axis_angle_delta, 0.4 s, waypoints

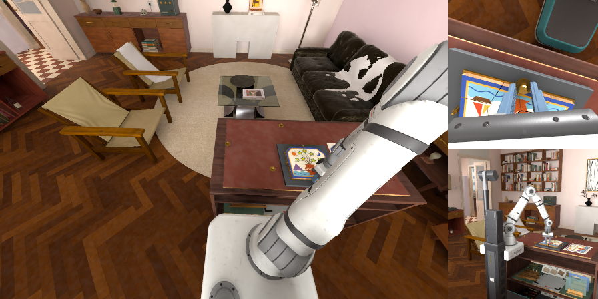R 360 -275 879, 0 0 -100, -38 93 -1, 24. Base. Head 3 52. Camera -1 154 1530, 62 3 -78, 5 -100 0

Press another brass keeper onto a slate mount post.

position: 0.0 0.0 0.6; rotation: 0.01 0.89 -0.45 0.1
base: 0.0 0.0 0.0
